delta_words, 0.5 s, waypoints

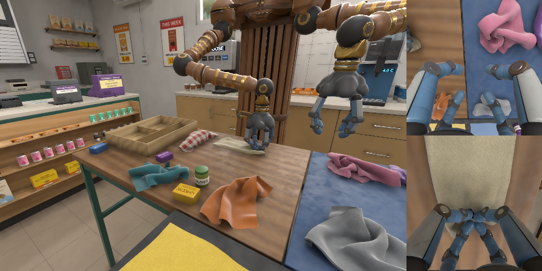R 260 376 812, 0 100 0, 98 0 17, 12, tips 0 -18 175, 12 0 172, -2 14 172, -13 1 172. L 422 202 580, 0 100 0, 98 0 19, 70, tips 0 45 179, 45 0 179, 0 -45 179, -44 0 179. Base. Camera 391, -1 36 93, 100 2 0

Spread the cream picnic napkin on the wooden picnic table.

R left 2 up 1 away 2 tipaway 0 close 12t500508496i492500496m501490495r508499496 L right 0 close 1t500500500i500500500m500500500r500500500 B500500500
